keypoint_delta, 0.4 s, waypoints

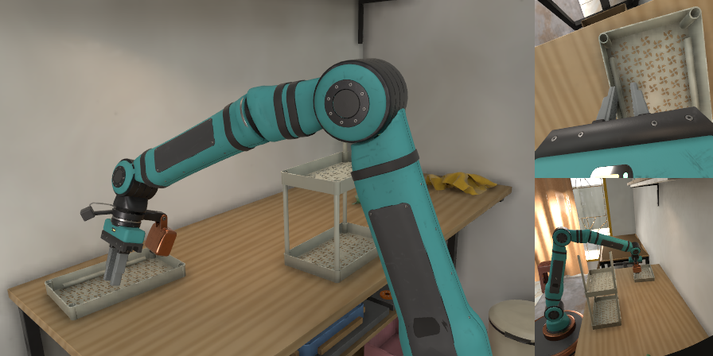R -362 466 932, -27 93 -25, -67 0 74, 24. Base. Camera 518, -1 26 97, 100 4 0

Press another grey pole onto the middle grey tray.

R496524500502502503502502503 B500500500
